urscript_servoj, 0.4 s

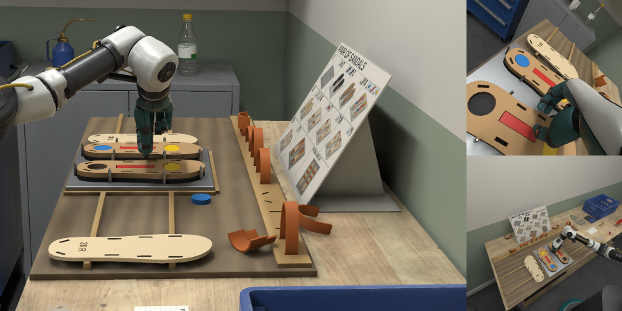R joints 19 44 92 72 -86 -47, 469 -391 79, -1 0 -100, 61 79 -1, 25, tips 15 27 124, 24 66 125, 6 67 126, -10 40 66, -22 39 60. Torso joints 444. Base. Camera -475 -1600 525, 67 68 -29, 72 -70 3
servoj([0.3262, 0.7639, 1.6079, 1.2533, -1.4987, -0.8186])
rq_move(190)
set_thumb([0.015, 0.027, 0.124])
set_index([0.024, 0.066, 0.125])
set_middle([0.006, 0.067, 0.126])
set_ring([-0.010, 0.040, 0.066])
set_little([-0.022, 0.039, 0.060])
set_torso([0.444])
set_base([0.000, 0.000, 0.0000])

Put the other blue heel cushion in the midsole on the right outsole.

servoj([0.2703, 0.8371, 1.6263, 1.2570, -1.3811, -0.6939])
rq_move(137)
set_thumb([0.015, 0.017, 0.124])
set_index([0.024, 0.076, 0.125])
set_middle([0.006, 0.077, 0.125])
set_little([-0.021, 0.039, 0.060])
set_base([0.000, 0.000, 0.0001])
